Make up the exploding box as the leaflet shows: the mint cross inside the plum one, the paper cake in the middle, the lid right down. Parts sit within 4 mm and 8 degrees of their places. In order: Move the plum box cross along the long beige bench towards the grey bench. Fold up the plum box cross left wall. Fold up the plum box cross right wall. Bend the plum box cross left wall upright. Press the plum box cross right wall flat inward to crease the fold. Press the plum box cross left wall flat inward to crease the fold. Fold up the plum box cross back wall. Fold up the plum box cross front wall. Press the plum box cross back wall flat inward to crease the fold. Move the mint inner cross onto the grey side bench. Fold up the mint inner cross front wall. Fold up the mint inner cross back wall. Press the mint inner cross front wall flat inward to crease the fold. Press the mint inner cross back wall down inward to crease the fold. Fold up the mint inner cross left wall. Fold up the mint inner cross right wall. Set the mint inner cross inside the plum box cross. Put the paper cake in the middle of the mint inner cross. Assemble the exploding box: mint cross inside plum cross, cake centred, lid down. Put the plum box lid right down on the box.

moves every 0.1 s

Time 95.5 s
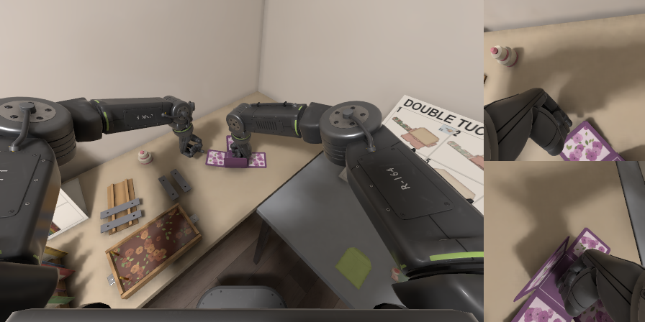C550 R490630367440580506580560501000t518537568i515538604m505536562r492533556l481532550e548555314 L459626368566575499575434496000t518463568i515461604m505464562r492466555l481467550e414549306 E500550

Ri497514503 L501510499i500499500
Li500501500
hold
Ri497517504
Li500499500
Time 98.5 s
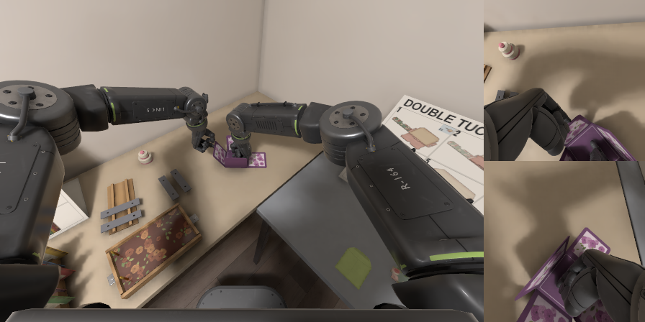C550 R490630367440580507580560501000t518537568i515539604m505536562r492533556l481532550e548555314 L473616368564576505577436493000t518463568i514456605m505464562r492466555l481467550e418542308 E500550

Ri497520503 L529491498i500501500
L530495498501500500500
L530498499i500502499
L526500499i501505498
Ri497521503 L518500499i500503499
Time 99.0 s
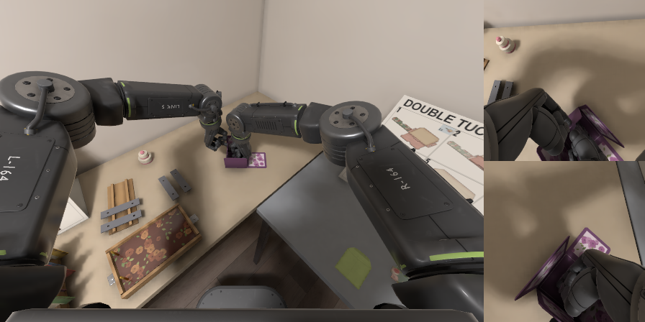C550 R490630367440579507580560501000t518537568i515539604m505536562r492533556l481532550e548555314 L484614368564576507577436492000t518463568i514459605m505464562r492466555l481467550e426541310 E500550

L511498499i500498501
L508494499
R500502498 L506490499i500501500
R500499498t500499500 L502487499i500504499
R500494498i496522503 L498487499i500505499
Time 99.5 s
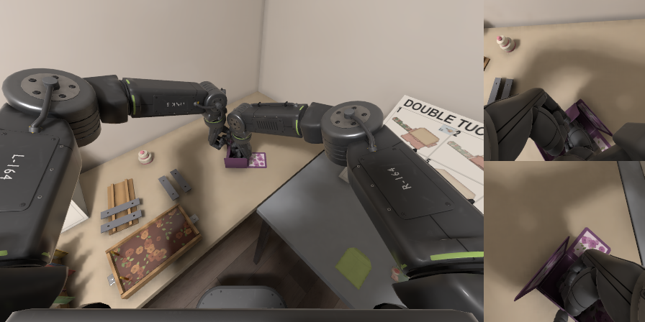C550 R490630367439579506579561501000t518538568i515539604m505536562r492533556l481532550e548555314 L487612367564576507577436492000t518463568i513453606m505464562r492466555l481467550e427540310 E500550

R500488498e497490500 L495491499500500501500i501506498
R509483498 L494495499499500501500i501507498
R523482498i497517501 L493498500i500501500
R541481499500499500500 L494499500499500501500
R555482498499499501500i501494499 L495500499499500501500
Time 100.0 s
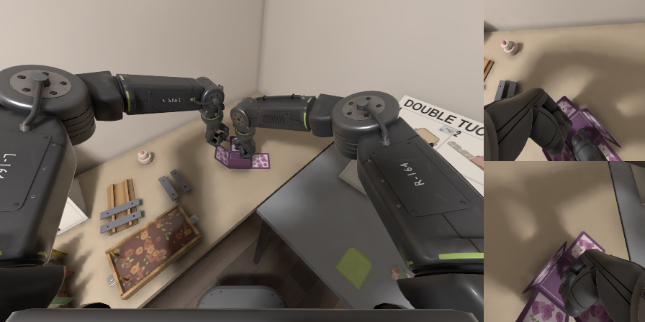C550 R495624367440580506580560501000t518537568i512558608m505536562r492533556l481532550e554549314 L485610367564577506577437493000t518463568i515461604m505464562r492466555l481467550e426538309 E500550

R565485498499498503500i502488498 L495500498499500502500
R570493497498499504500i502488498e558493489 L495500499
R569501497497499505500i501491498 L494500499499500502500
R563510497497500505500 L494500499
R548516498 L495500499498500502500
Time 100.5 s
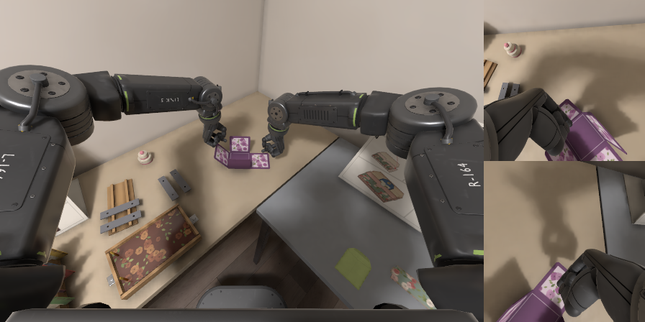C550 R520622367436577503577564501000t518537568i514541605m505536562r492533556l481532550e575547310 L482610367562578505578438493000t518463568i515461604m505464562r492466555l481467550e425538309 E500550

R529521498 L496501499498500502500
R513519499499500501500 L502502499498500502500
R503513499 L511504499
L520507498499500501500
L527510498
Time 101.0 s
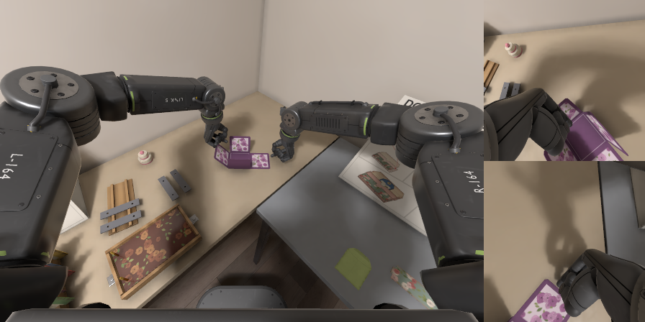C550 R527628366434575502575566500000t518537568i514541605m505536562r492533556l481532550e580551308 L484611367560580503580440495000t518463568i515461604m505464562r492466555l481467550e428539310 E500550

L529517498
L529527498
L525534498
L520535498
L514531498
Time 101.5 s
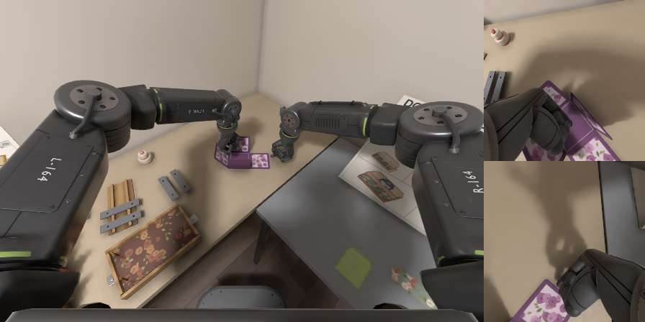C550 R527629366434575502575566500000t518537568i514541605m505536562r492533556l481532550e579551308 L494621367560580503580440495000t518463568i515461604m505464562r492466555l481467550e438546313 E500550

L509525498
L505520499
L502518499
L500514499
hold
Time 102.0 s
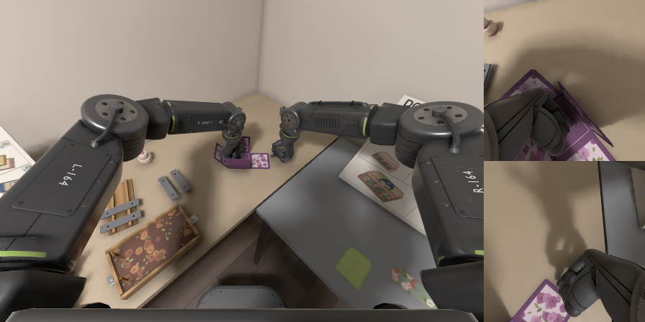C550 R527629366434575502575566500000t518537568i514541605m505536562r492533556l481532550e580551308 L497630367560580503580440495000t518463568i515462604m505464562r492466555l481467550e442552313 E500550

hold
Li500498501
Li499495502
Li499494502
Li499495502
R500501498 Li499494502
R501505497
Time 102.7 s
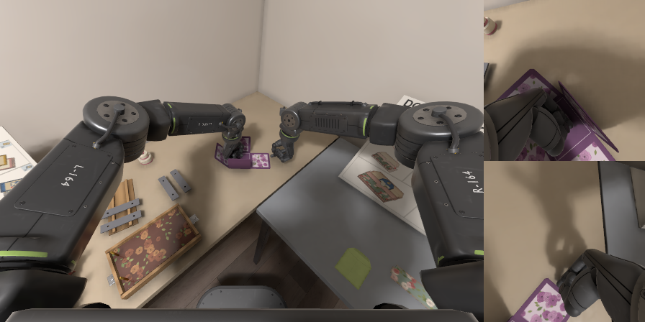C550 R527629367434575502575566500000t518537568i514541605m505536562r492533556l481532550e580551309 L497631367560580503580440495000t518463568i515465603m505464562r492466555l481467550e442553313 E500550

R501507497 Li499493502
R499506498
R497503499 Li498492503
R495501499
R494500499 Li498491503
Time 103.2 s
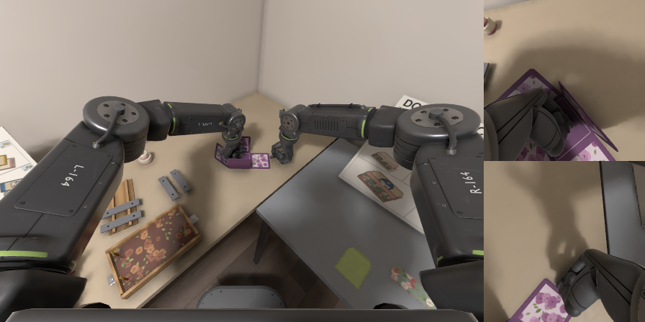C550 R527630366434575502575566500000t518537568i515538604m505536562r492533556l481532550e579552309 L497631367560580503580440495000t517464568i515464603m505464562r492466555l481467550e442553313 E500550

R494500500 L500502499
R494500500i499503501 Li498489503
R495499500i499504501 Li498488504
R496497500 Li498487504
R496496499
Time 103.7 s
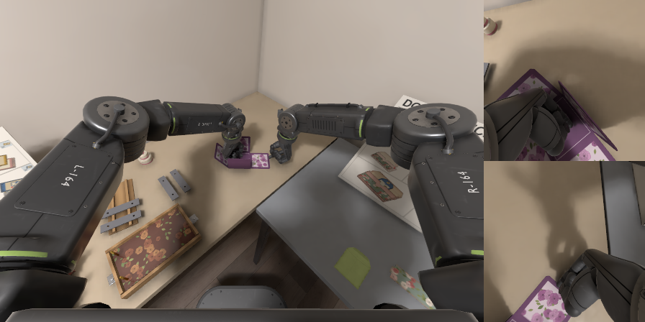C550 R526630366434575502575566500000t518537568i514540604m505536562r492533556l481532550e578552309 L496631368560580503580440495000t518463568i515463603m505464562r492466555l481467550e441553314 E500550

R496492499
R496488499 Li497487504
R495484499 Li497486504
R493482499e497489501
R491482500 Li497485504
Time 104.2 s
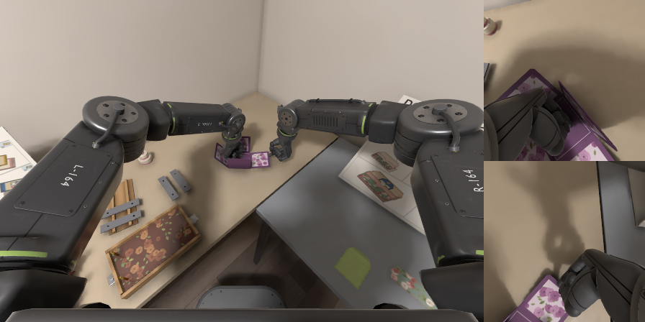C550 R525626366434575503575566500000t518537568i514542605m505536562r492533556l481532550e578550309 L496631368560580503580440495000t518463568i515463603m505464562r492466555l481467550e441553313 E500550

R489482500i500499500 Li497485504
R488484499 Li497485504
R486485499 Li497485504
R492488499i501497499
R503493499i501496499 Li497484504
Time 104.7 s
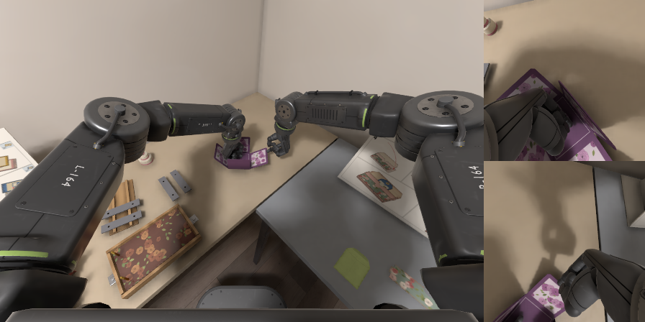C550 R522620366434575503575566500000t518537568i514544606m505536562r492533556l481532550e577547310 L496631368560580504580440495000t518463568i515462604m505464562r492466555l481467550e441553314 E500550

R515504499
R525518499i500497499
R524527499 Li497483504
R514530499i500499500
R505524500i500501500
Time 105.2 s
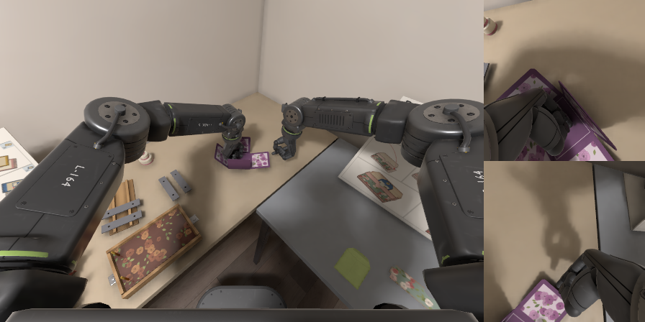C550 R528626366434575502575566500000t518537568i515540604m505536562r492533556l481532550e581550308 L497631368560580504580440495000t518463568i515462604m505464562r492466555l481467550e442553314 E500550

Li497480504
hold
R499502499i500501501 Li496479504
Rt500501500 Li496479504
Li496478504
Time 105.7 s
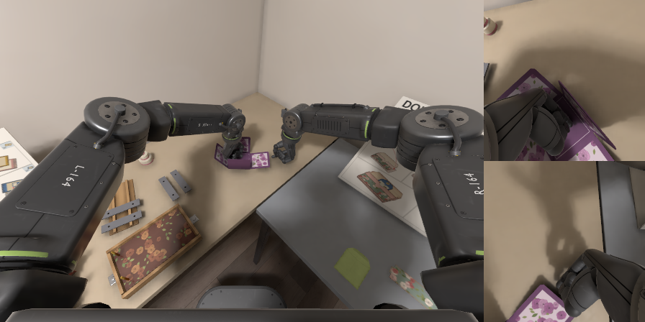C550 R529630366434575502575566500000t518537568i515539604m505536562r492533556l481532550e581552308 L497631368560580504580440495000t518463568i515462604m505464562r492466555l481467550e442553314 E500550

Ri500501500
R498500500 Li496478504
R495501499500501500500 Li496477504
R492501499i500499500e492498504
R490501499
R489498500i500499500
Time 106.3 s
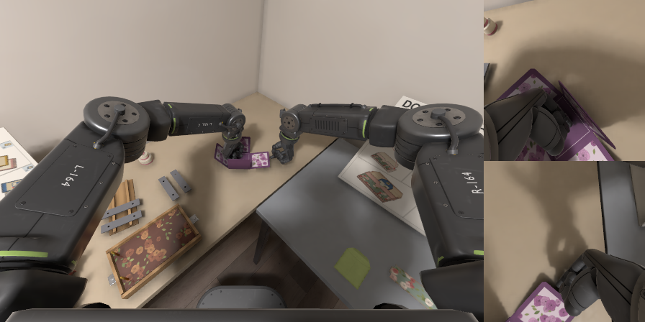C550 R527630366434575503575566499000t518537568i515539604m505536562r492533556l481532550e579552309 L497631368560580504580440495000t518463568i515462604m505464562r492466555l481467550e442553314 E500550

R489493500i500501500
R490487500501500500500
R490481499502500499500 Li496476504
R488476499503500499500
R485475500503500499500
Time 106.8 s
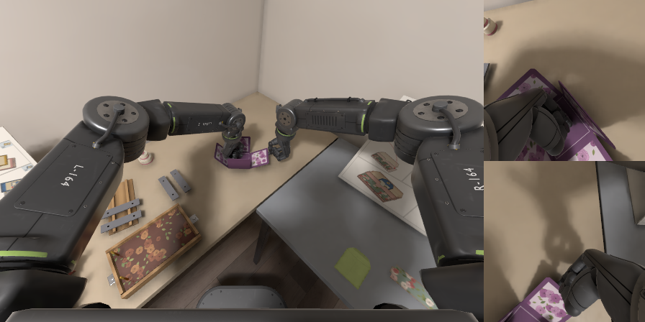C550 R523625366435575504576566500000t518537568i515539604m505536562r492533556l481532550e578548309 L497630368560580504580440495000t518463568i515461604m505464562r492466555l481467550e441553314 E500550

R482476500504500499500
R479478500504500499500
R476481500504500499500
R474483500504500499500i499502501
R473487500
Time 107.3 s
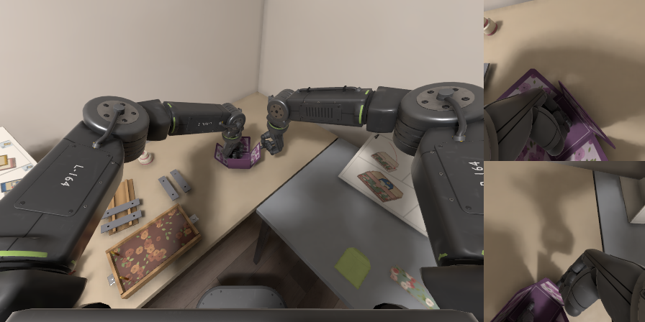C550 R515616366436576508576564503000t518537568i515539604m505536562r492533556l481532550e575544310 L497630368560580504580440495000t518463568i515461604m505464562r492466555l481467550e442553314 E500550

R471491500e479495505
R471495501501500500500e476497506
R470498501
R474500500
R482500500
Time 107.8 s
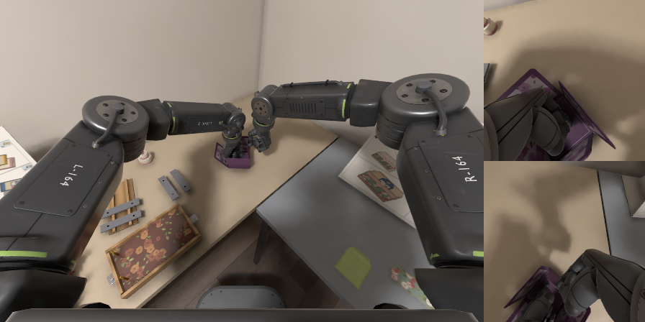C550 R504614367436576509577564505000t518537568i514540605m505536562r492533556l481532550e566542312 L497630368560580504580440495000t518463568i515461604m505464562r492466555l481467550e442552314 E500550

R489498500
R493494500
R496490500 L500502499
R500486499 L500500499
R509488499501500499500 L500495499
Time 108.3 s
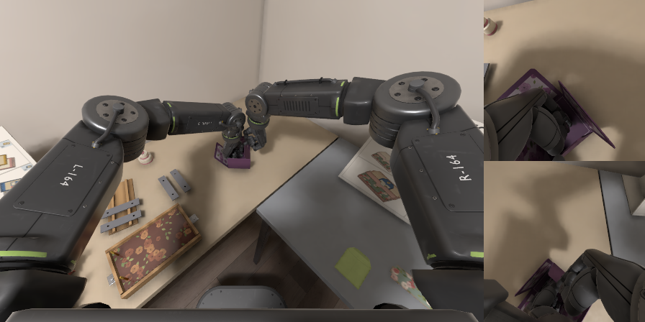C550 R501612367436576509577564505000t518537568i514540605m505536562r492533556l481532550e564541312 L497630368560580503580440495000t518463567i515460604m505464562r492466555l481467550e442552313 E500550

R521492498502500497500 L499489498i496478503
R532498498504501496500 L495479498
R538501497504501495500 L490469498i497481501e489480499
R540505497504501494500 L480461498e479472496
R540508496504501494500 L470456498502501500500i501508499
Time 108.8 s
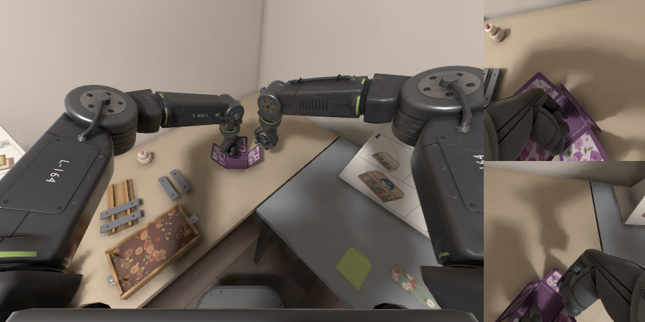C550 R513611366440579513580560506000t518537568i514540605m505536562r492533556l481532550e573538309 L495622367560580503580440495000t518463567i512441608m505464562r492466555l481467550e438546312 E500550

R535512497 L457462498504501501500i502514498
R529516497502500497500e515504495 L446473499506501502500i502514498
R519515498e509505497 L439486500508500502500i501508498
R511510499 L437496500508500502500i501507498
L445504500507500502500
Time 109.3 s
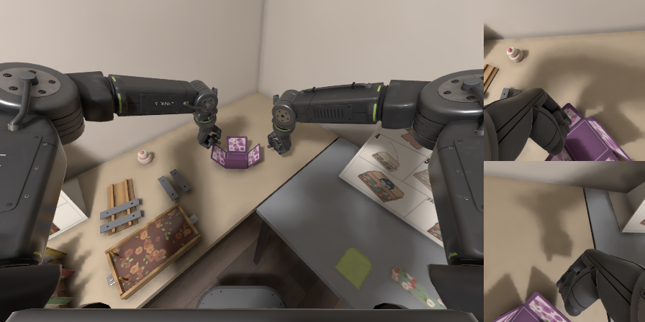C550 R523615366443580516582557508000t518537568i514540605m505536562r492533556l481532550e579539308 L475612367559580509581442490000t518463567i514457605m505464562r492466555l481467550e421537308 E500550

L459513499
L475515499
L488512499
L495506499
R500500498
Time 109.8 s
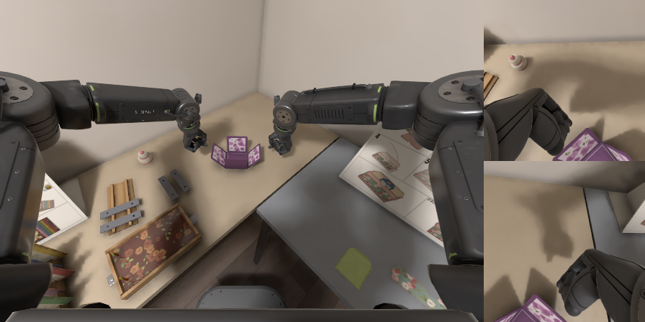C550 R524616366443581515582557508000t518537568i514540605m505536562r492533556l481532550e579539307 L464616368558581512582444488000t518463567i514460605m505464562r492466555l481467550e414538305 E500550

hold
hold
hold
R492504499 L504505498
R484507498 L508509496
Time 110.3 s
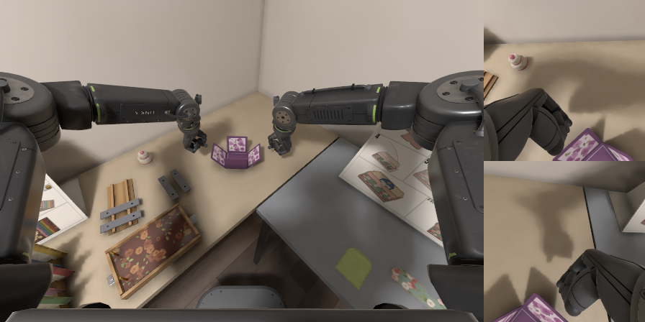C550 R523617366443581515582557508000t518537568i514540605m505536562r492533556l481532550e579539308 L464617367558581512582444488000t518463567i514460605m505464562r492466555l481467550e414539305 E500550

R480507498 L511509496
R482503498 L512504497
R486500499 L512500498
R488497499 L511497498
R489495499 L512495498
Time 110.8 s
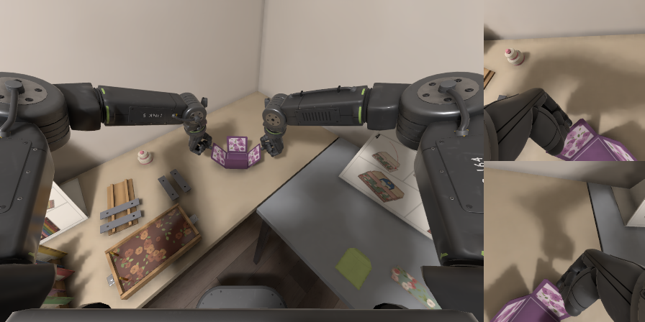C550 R516618365443581515582556508000t518537568i514540605m505536562r492533556l481532550e574540310 L469618367558581512582444488000t518463567i514460605m505464562r492466555l481467550e416540306 E500550

R489493499 L512493498
R488492499 L513491499
R487492499 L513491499
R487493499 L514492499
R486494499 L514493498
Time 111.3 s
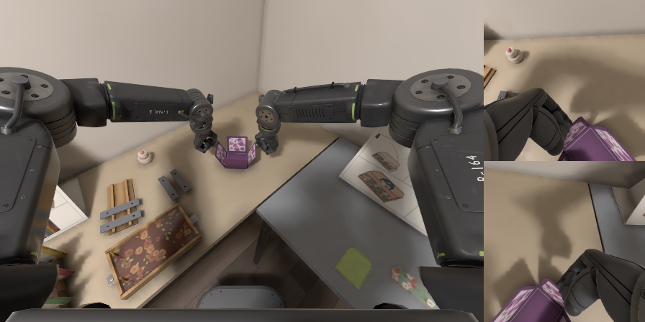C550 R512615365443581516582556508000t518537568i514540605m505536562r492533556l481532550e571540310 L474615367557581512582444488000t518463567i514460605m505464562r492466555l481467550e419538307 E500550

R486495499e487498503 L515494498
R486495499e486497503 L515495498
R486496500 L515496498
R485497500 L514497498
R483499500
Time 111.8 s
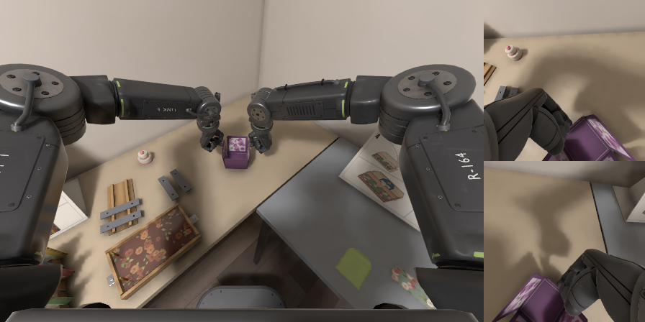C550 R506614366443581515582556508000t518537568i514540605m505536562r491533556l481532550e566539311 L480614366558581512582444488000t518463567i514460605m505464562r492466555l481467550e423538309 E500550

R481502499 L503499499
R480504499 L497500499
R480506499 L494500499
R481508499 L493500499
R481509499 L493500499
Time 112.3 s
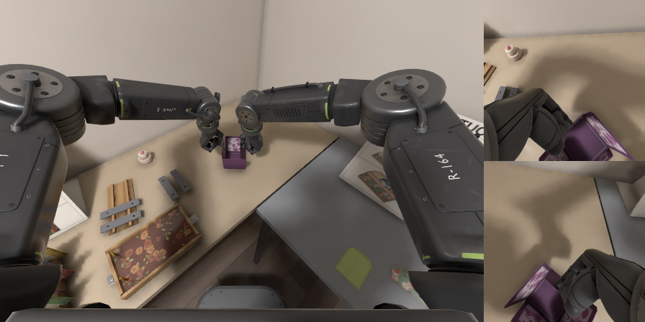C550 R499616366443581515582556508000t518537568i514540605m505536562r492533556l481532550e560541313 L479614366558581512582444488000t518463567i514460605m505464562r492466555l481467550e423538308 E500550

R483511500 L494501499
R484512499 L493501499
R486513499 L491502499e498498499
R488514499 L489503499e495500498
R490515499 L487504499
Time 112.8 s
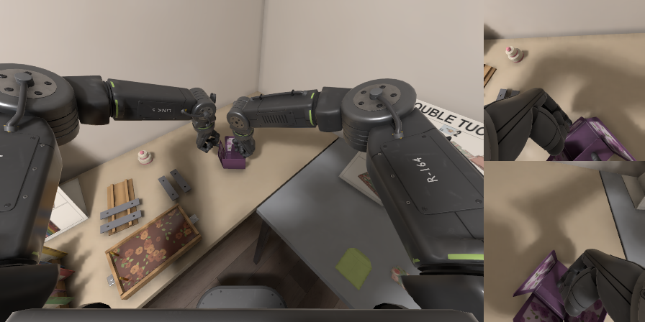C550 R493621366443581515582557508000t518537568i514540605m505536562r492533556l481532550e554545313 L475615366558581512582444488000t518463567i514460605m505464562r492466555l481467550e421537308 E500550

R491516499 L487505499
R493517499 L488506500
R495517499 L489506500
R497512499
R499507499
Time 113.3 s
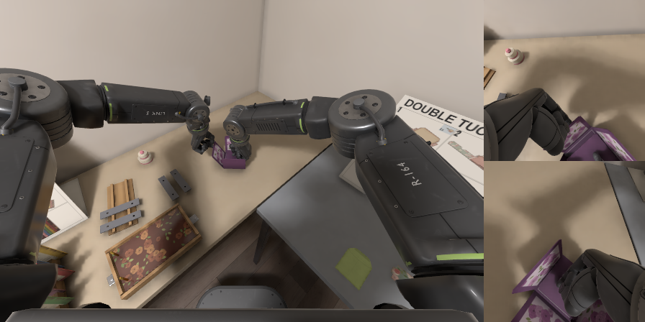C550 R490627366443581515582556508000t518537568i514540605m505536562r492533556l481532550e550549314 L471617367558581512582444488000t518463567i514460605m505464562r492466555l481467550e418539307 E500550

hold
hold
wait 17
R502499499
hold
hold
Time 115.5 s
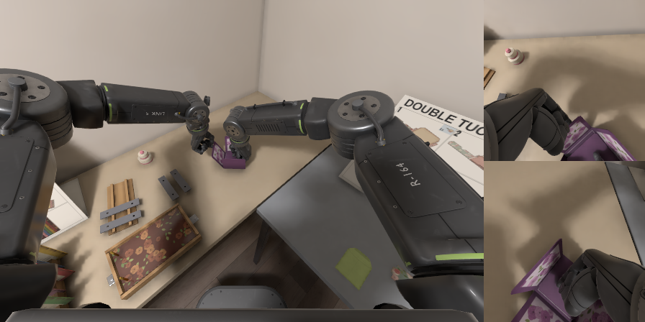C550 R490628366443581515582557508000t518537568i514540604m505536562r492533556l481532550e550550314 L471617367558581512582444488000t518463567i514460605m505464562r492466555l481467550e418539307 E500550

hold
hold
R498495499
R497490499e495494500 L500499499501499500500
R500484499
R506481499
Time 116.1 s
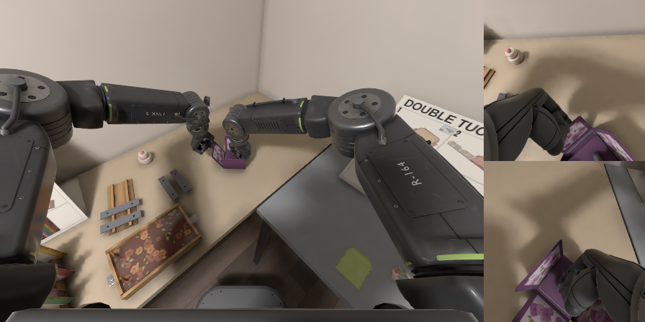C550 R490626366443581516582556508000t518537568i514540605m505536562r492533556l481532550e550549314 L471618367558581513582444488000t518463567i514460605m505464562r492466555l481467550e418539307 E500550

R514480498 L500500498500500500500
R520480498 L499500499
R525482498 L494502499
R529485498 L487503500
R532491498500499502500 L484503499
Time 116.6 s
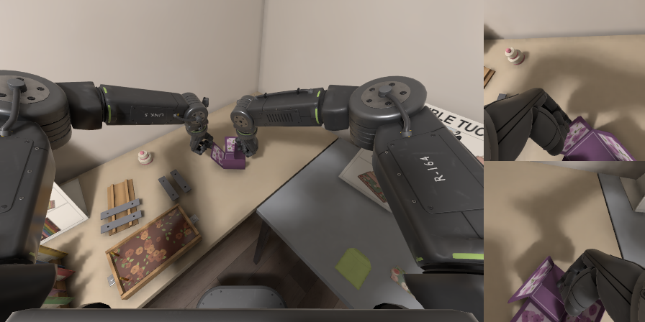C550 R497619366443581516582557508000t518537568i514540605m505536562r492533556l481532550e557543313 L469618367558581513582444488000t518463567i514460605m505464562r492466555l481467550e417539306 E500550

R533498498500499504500 L484502499
R529512498500499506500e528506496 L487500499
R524524498500499506500 L489499499
R516528498500499505500
R509523499500499504500 L496499499
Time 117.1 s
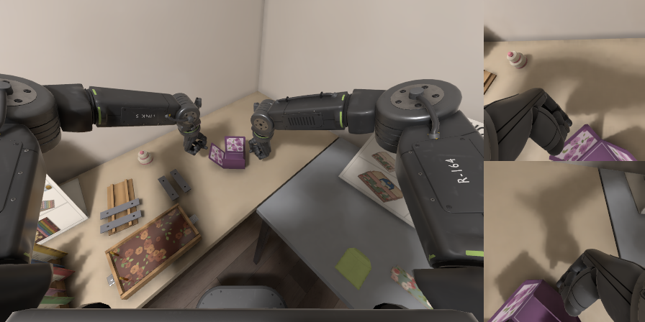C550 R507623366438577515578562509000t518537568i514540605m505536562r492533556l481532550e568545312 L464619367558581513582444488000t518463567i514460605m505464562r492466555l481467550e413539305 E500550

R504515499
R502507499
hold
hold
hold
R495501499 L502500499
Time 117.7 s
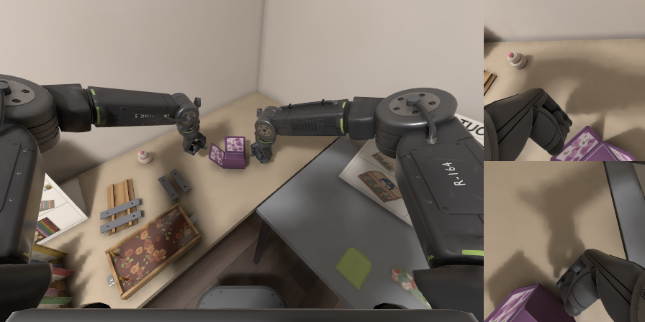C550 R508627366436575514577563510000t518537568i514540605m505536562r492533556l481532550e569547312 L463619367558581513582444488000t518463567i514460605m505464562r492466555l481467550e413539305 E500550

R490502499 L504500499
R488502499 L507500499
R489501499 L510499499
L511498499
R497499499 L511496499
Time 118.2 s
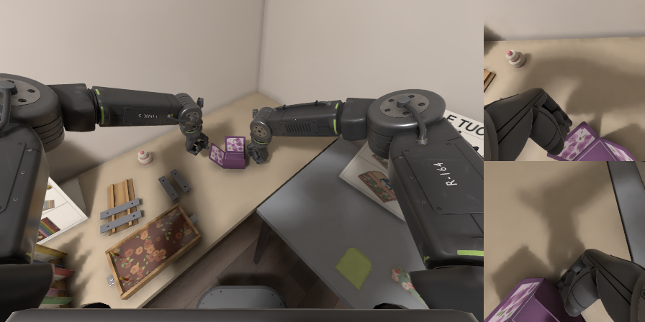C550 R504627366436576514577563510000t518537568i514540605m505536562r492533556l481532550e566548312 L466619367558581513582444488000t518463567i514460605m505464562r492466555l481467550e415539306 E500550

L511494499
L512492498
L513492498
L514492498
L514493499
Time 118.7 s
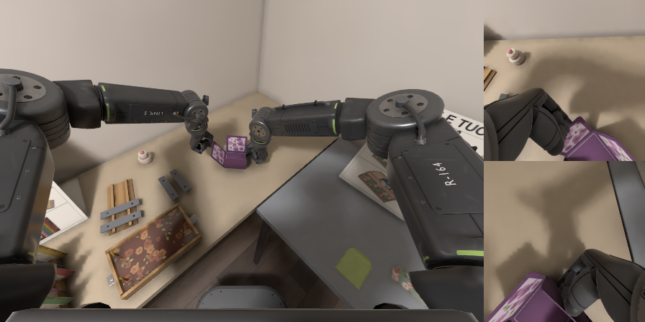C550 R504627366436575515577563510000t518537568i514540605m505536562r492533556l481532550e566548312 L471616367558581513582444488000t518463567i514460605m505464562r492466555l481467550e417538307 E500550

L514493499
L514494498
L515495498
L515496498
L516497498
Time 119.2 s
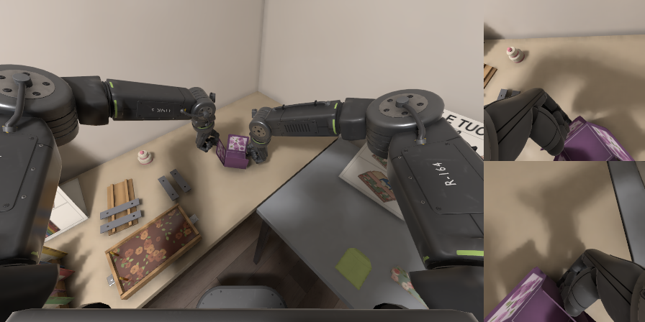C550 R504627366436575514577563510000t518537568i514540605m505536562r492533556l481532550e566548312 L476614367557581513582444488000t518463567i514460605m505464562r492466555l481467550e421538308 E500550

L518499498
L519502498
L520504498
L520506498
L520508498
